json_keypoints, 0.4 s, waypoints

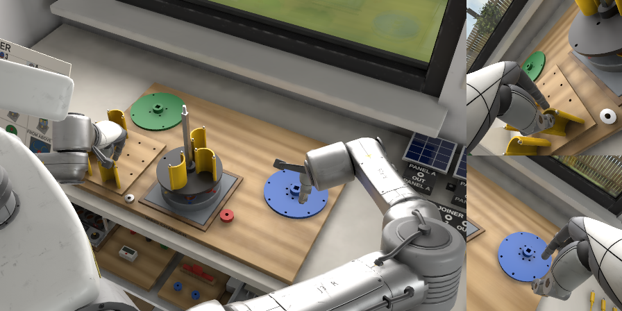R 655 90 140, -10 14 -98, 82 57 0, 23, tips 14 23 134, 17 78 136, 7 47 80, -11 44 71. L 367 468 99, -5 20 -98, -91 -41 -4, 2, tips 16 -38 134, 17 -64 136, 7 -47 80, -11 -43 71. Camera 39 -471 1086, 42 56 -72, 80 -60 0
{"right": {"points": [666.5, 72.3, 258.3, 637.1, 77.4, 140.1, 672.3, 101.6, 140.1], "thumb": [14.1, 23.3, 133.9], "index": [16.5, 77.8, 135.6], "middle": [6.7, 46.6, 79.8], "ring": [-10.7, 43.5, 71.2]}, "left": {"points": [373.8, 443.0, 216.6, 357.5, 463.1, 98.9, 377.3, 471.9, 99.7], "thumb": [16.4, -37.6, 134.2], "index": [16.9, -64.2, 135.5], "middle": [7.0, -46.9, 80.3], "ring": [-10.7, -43.3, 71.0]}}

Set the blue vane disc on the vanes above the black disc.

{"right": {"points": [666.9, 72.1, 258.4, 637.4, 77.5, 140.2, 673.0, 101.6, 140.2], "thumb": [13.8, 23.5, 133.8], "index": [16.4, 78.4, 135.6], "middle": [7.2, 46.8, 79.5], "ring": [-10.7, 43.5, 71.3]}, "left": {"points": [373.9, 442.2, 211.9, 358.6, 462.6, 94.3, 377.0, 470.8, 95.0], "thumb": [16.8, -44.1, 134.3], "index": [17.7, -55.9, 135.6], "middle": [6.9, -46.9, 79.9], "ring": [-10.7, -43.2, 71.1]}}
